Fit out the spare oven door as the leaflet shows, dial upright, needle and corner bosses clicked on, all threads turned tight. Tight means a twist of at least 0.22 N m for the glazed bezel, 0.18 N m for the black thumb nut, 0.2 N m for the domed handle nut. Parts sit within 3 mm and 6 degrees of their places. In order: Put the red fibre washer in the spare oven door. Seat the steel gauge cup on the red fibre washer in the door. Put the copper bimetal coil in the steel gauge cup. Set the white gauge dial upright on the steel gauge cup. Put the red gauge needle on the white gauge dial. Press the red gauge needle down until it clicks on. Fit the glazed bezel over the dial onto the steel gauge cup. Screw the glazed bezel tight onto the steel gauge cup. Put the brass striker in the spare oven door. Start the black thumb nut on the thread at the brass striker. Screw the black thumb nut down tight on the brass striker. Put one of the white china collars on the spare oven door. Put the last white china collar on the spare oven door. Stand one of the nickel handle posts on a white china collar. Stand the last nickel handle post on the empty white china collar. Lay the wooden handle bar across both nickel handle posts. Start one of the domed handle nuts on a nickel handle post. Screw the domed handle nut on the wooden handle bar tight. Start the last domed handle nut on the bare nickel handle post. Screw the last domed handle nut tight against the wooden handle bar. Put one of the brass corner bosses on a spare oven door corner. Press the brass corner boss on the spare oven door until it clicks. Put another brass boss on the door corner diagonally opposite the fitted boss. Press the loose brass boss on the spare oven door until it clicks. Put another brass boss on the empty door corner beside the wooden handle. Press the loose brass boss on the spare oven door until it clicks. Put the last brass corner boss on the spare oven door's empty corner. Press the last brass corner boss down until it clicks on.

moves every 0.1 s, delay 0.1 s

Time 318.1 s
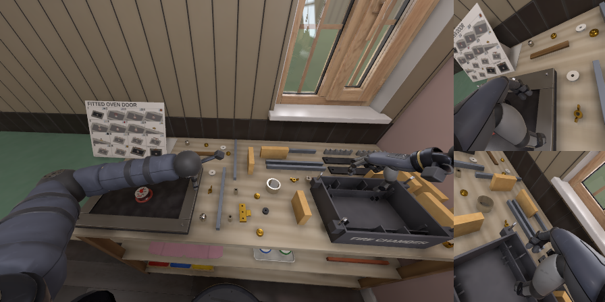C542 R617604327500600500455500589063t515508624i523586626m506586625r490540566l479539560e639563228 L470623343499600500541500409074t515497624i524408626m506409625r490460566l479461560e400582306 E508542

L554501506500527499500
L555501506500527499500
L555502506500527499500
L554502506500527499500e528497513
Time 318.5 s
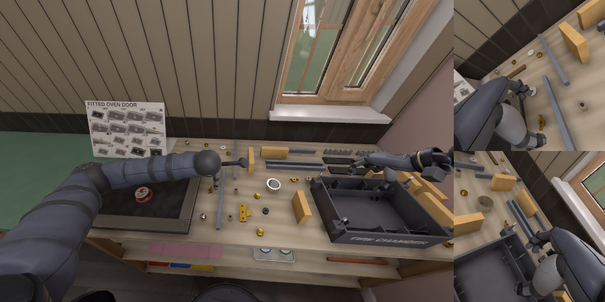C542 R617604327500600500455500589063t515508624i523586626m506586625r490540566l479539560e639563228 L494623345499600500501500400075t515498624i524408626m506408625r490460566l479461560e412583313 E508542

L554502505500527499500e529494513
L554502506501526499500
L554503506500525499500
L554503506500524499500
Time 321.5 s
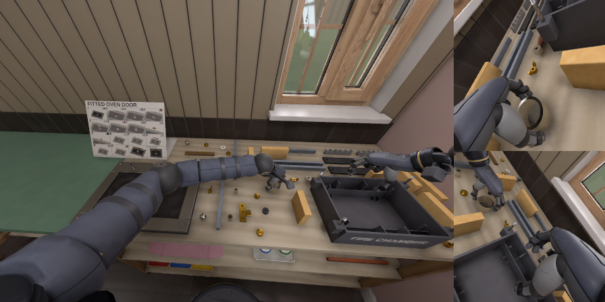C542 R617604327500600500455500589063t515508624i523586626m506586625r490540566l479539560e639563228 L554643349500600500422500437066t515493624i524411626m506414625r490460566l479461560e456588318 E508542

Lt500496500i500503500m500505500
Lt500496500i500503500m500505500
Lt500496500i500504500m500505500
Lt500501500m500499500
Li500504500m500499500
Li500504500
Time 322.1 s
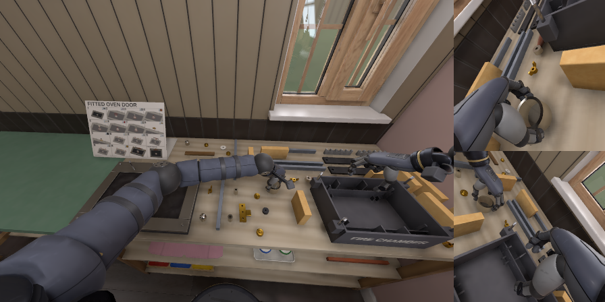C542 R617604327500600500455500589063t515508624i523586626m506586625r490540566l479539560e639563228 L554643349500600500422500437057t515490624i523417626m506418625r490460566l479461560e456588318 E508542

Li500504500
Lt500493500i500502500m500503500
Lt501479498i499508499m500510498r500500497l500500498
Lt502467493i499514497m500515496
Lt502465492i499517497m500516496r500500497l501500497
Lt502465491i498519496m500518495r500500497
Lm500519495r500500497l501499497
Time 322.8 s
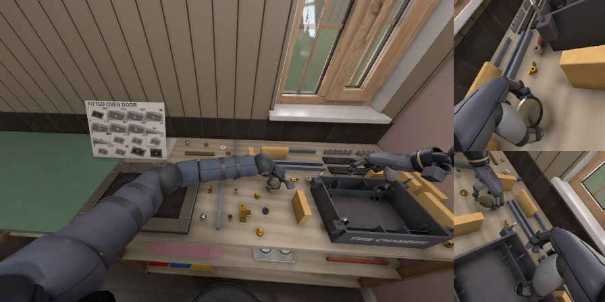C542 R617604327500600500455500589063t515508624i523586626m506586625r490540566l479539560e639563228 L554643349500600500422500437052t515487624i524420625m506420625r490460563l479461558e456588318 E508542

L497494499500499500500r500500497
L494485499500497500500i498519497r500500497l500500498
L482479499500493500500t503465491r500500497l500500498e483491505
L465480497500486500500e470492505
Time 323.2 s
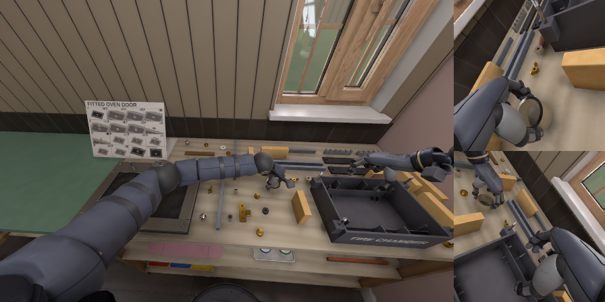C542 R617604327500600500455500589063t515508624i523586626m506586625r490540566l479539560e639563228 L553640349500600500424500435052t515487624i524420625m506420625r491460560l479460555e455587318 E508542

L453483496500481500500r499499498l500499498e461496502
L448486495500478500500e460499499
L446489495500476500500
L446490495500474501500r500499499l500499499
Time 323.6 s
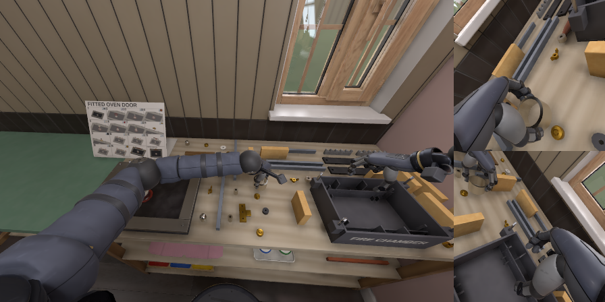C542 R617604327500600500455500589063t515508624i523586626m506586625r490540566l479539560e639563228 L536633348501600500443500418052t515487624i524420625m506420625r490459557l479459552e440586319 E508542

L446491495499472501500
L446492495499470500500e471501493
L445493495500469501500r500498499e473499493
L445493495500469501500
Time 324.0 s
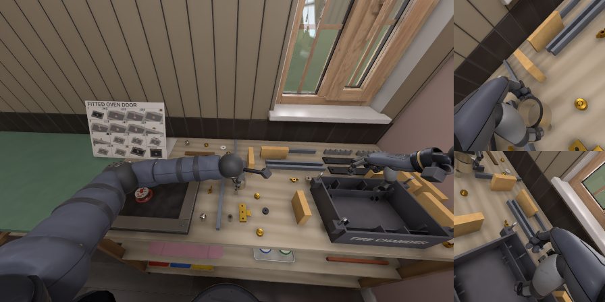C542 R617604327500600500455500589063t515508624i523586626m506586625r490540566l479539560e639563228 L512629346501600500480500402052t515487624i524420625m506420625r490459556l478458551e426586316 E508542

L445493495499468501500
L445493494499467501500
L445493494499467501500e478499490
L445494495499467500500e475487493
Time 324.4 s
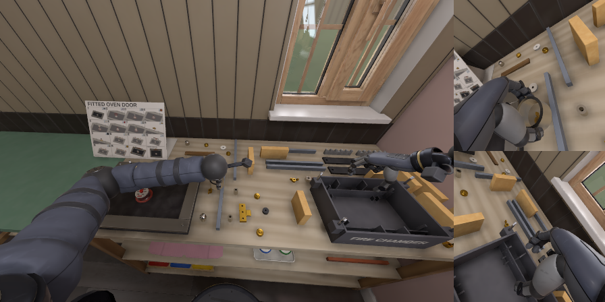C542 R617604327500600500455500589063t515508624i523586626m506586625r490540566l479539560e639563228 L489626344501600500527500404052t515487624i524420625m506420625r490457556l478458551e415588312 E508542

L445494495500467500500e473477495
L445494495500468501500e473464497
L445494495499469501500e473459495
L445495495499469501500e472465490
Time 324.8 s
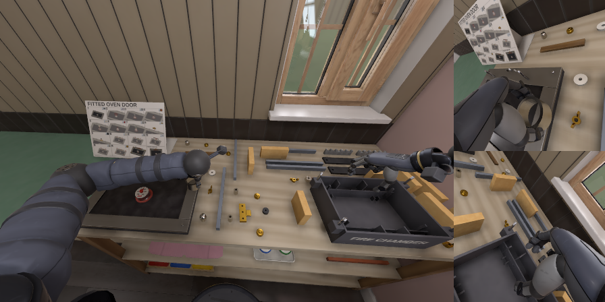C542 R617604327500600500455500589063t515508624i523586626m506586625r490540566l479539560e639563228 L468624343501600501564500423052t515487624i524420625m506420625r490457556l478458551e403578309 E508542

L445495495499470500500e472471485
L445495495499471500500e472471482
L445496495499473500500e473473479
L445497495500475501500e473483475
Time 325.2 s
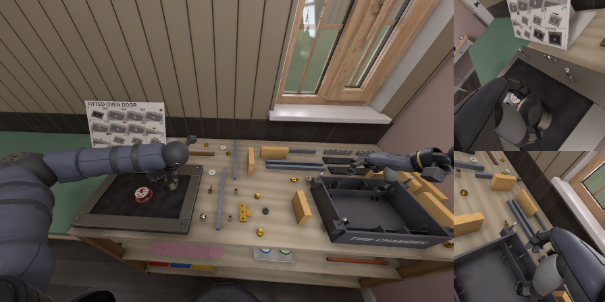C542 R617604327500600500455500589063t515508624i523586626m506586625r490540566l479539560e639563228 L442621340501600500593500463052t515487624i524420625m506420625r490457556l478458551e391565303 E508542

L448500495500478501500e476494474
L452503496500482501500e479497475
L463508497500487500500
L479513498500492500500
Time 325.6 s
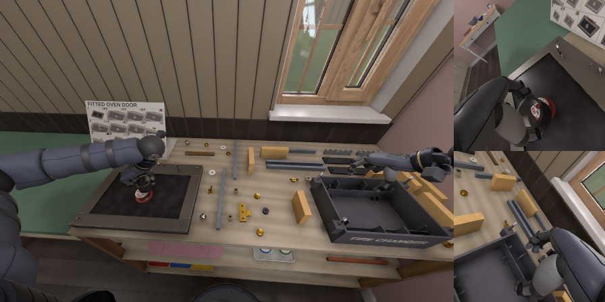C542 R617604327500600500455500589063t515508624i523586626m506586625r490540566l479539560e639563228 L420622339500600501600500495052t515487624i524420625m506420625r490457556l478458551e381560293 E508542

L491513499500496500500
hold
hold
hold
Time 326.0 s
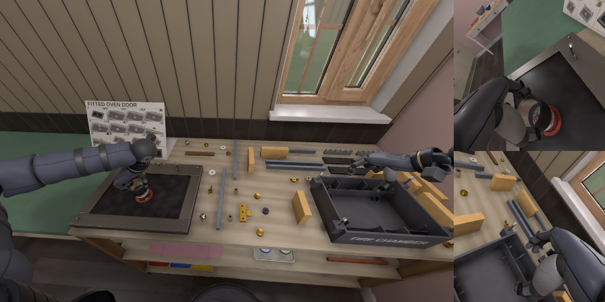C542 R617604327500600500455500589063t515508624i523586626m506586625r490540566l479539560e639563228 L413626338500600501600500503052t515487624i524420625m506420625r490457556l478458551e378561290 E508542

hold
hold
hold
L501499500
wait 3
L500501500
L500503500
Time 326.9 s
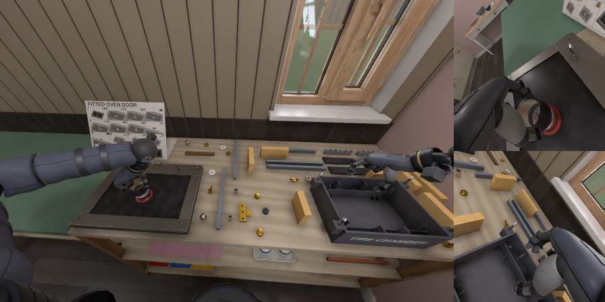C542 R617604327500600500455500589063t515508624i523586626m506586625r490540566l479539560e639563228 L414626338500600501600500503052t515487624i524420625m506420625r490457556l478458551e379561290 E508542

L500505500
L501506500
L501506499
L500505499t504465491
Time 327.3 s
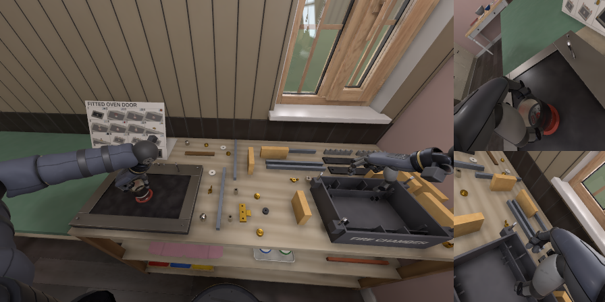C542 R617604327500600500455500589063t515508624i523586626m506586625r490540566l479539560e639563228 L414628339500600501600500503052t515487624i524420625m506420625r490457556l478458551e379562290 E508542

L500505500
L500505500
L500505500
L499505500
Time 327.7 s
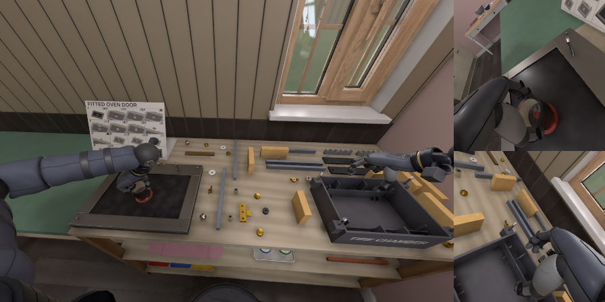C542 R617604327500600500455500589063t515508624i523586626m506586625r490540566l479539560e639563228 L414631338500600501600500503052t517487624i524420625m506420625r490457556l478458551e379563291 E508542

L500505500
L500506499
L500499500
Lt501464491m500516496
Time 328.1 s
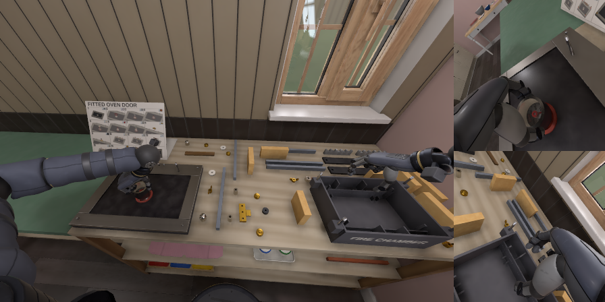C542 R617604327500600500455500589063t515508624i523586626m506586625r490540566l479539560e639563228 L414632339500600501600500503052t517487625i524421625m506421625r490457556l478458551e379563291 E508542

L499500500
hold
hold
hold
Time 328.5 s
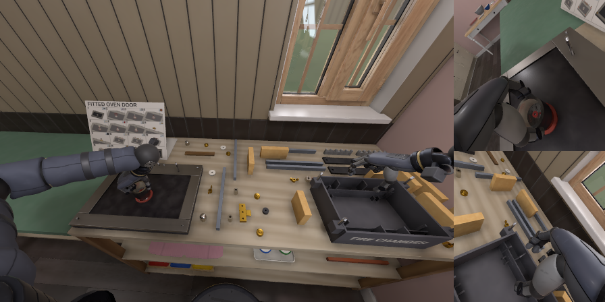C542 R617604327500600500455500589063t515508624i523586626m506586625r490540566l479539560e639563228 L414631339500600501600500503052t517487625i524420625m506421625r490457556l478458551e379563291 E508542

hold
L500498499
L500497499
L499498499
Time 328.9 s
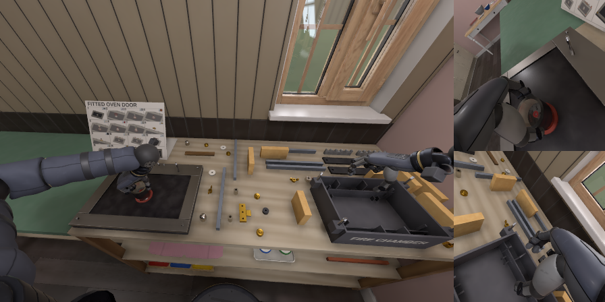C542 R617604327500600500455500589063t515508624i523586626m506586625r490540566l479539560e639563228 L414631338500600501600500503052t517487625i524420625m506421625r490457556l478458551e379563291 E508542

hold
L499502499t500464491m500517496
L500505499
L500506500
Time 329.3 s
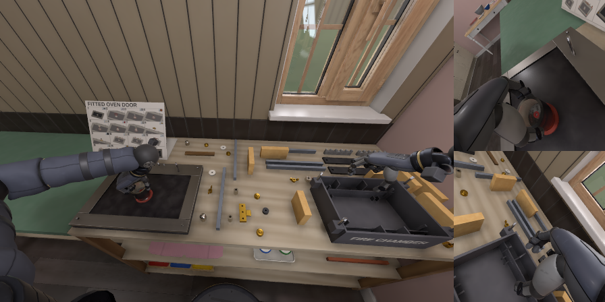C542 R617604327500600500455500589063t515508624i523586626m506586625r490540566l479539560e639563228 L414631338500600501600500503052t516487625i524420625m506421625r490457556l478458551e379563290 E508542

L500500500
hold
hold
hold
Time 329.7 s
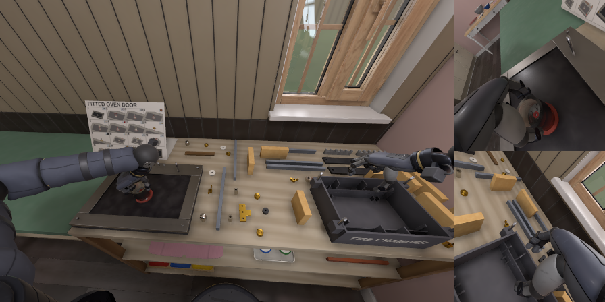C542 R617604327500600500455500589063t515508624i523586626m506586625r490540566l479539560e639563228 L413631338501600501600499503052t515487624i524420625m506420625r490457556l478458551e379563290 E508542

hold
hold
hold
L500499499t504465491i497519497
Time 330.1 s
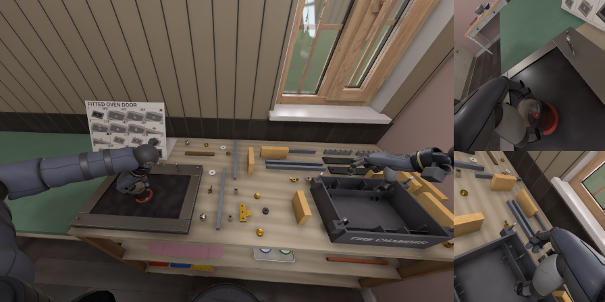C542 R617604327500600500455500589063t515508624i523586626m506586625r490540566l479539560e639563228 L413631338501600501600499503052t514487624i524420625m506420625r490457556l478458551e379563290 E508542

L500498499
L499498500
L499498501
L499500501
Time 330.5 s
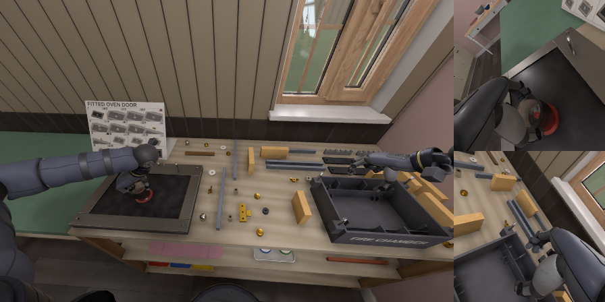C542 R617604327500600500455500589063t515508624i523586626m506586625r490540566l479539560e639563228 L413631338500600501600500503052t516487624i524420625m506420625r490457556l478458551e379563290 E508542

L499503500
L499505499
L500506499
L500508499499500501500
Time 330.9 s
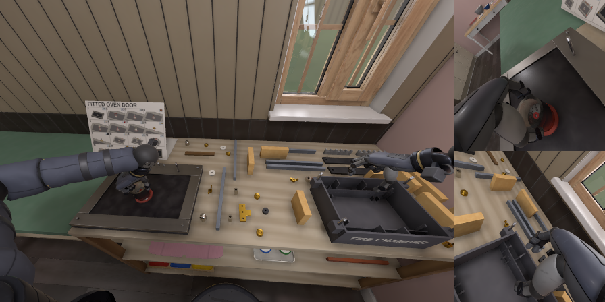C542 R617604327500600500455500589063t515508624i523586626m506586625r490540566l479539560e639563228 L413631338500600501600500503052t516487624i524420625m506420625r490457556l478458551e378563290 E508542

L499500500500500500500
L499499500499500500500
hold
hold
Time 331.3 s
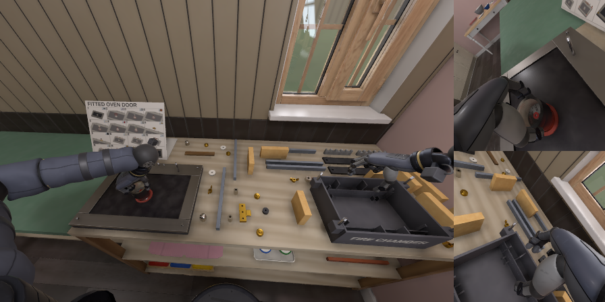C542 R617604327500600500455500589063t515508624i523586626m506586625r490540566l479539560e639563228 L413631338500600500600500503052t516487624i524420626m506420625r490457556l478458551e379563290 E508542

hold
hold
hold
L500499499
L500498499t501465491
